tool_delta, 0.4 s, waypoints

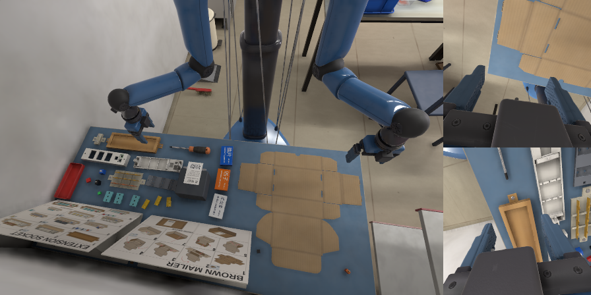R -400 773 468, 0 100 0, -23 0 -97, 71. L 416 727 293, 0 100 0, -100 0 8, 94. Base. Camera 921, -9 89 44, 99 10 0

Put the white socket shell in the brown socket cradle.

R500498499500500500500 L498499499500500500500 B541488553
